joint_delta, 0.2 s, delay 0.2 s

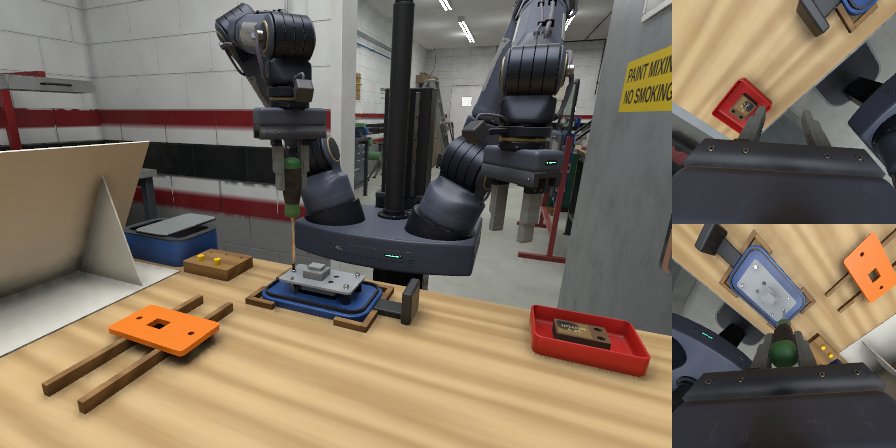R joints -4 30 36 92 -34 80 0, 428 -57 1087, -1 -1 -100, 76 -65 0, 29. L joints -24 6 -31 113 -19 60 -48, 367 291 1032, 0 0 -100, -77 -64 0, 52. Torso joints 540. Base. Camera 982 274 1198, -88 -39 -28, -41 91 1

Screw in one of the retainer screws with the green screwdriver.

R491498484502507494563471 L500500500499500501500500 B500500500
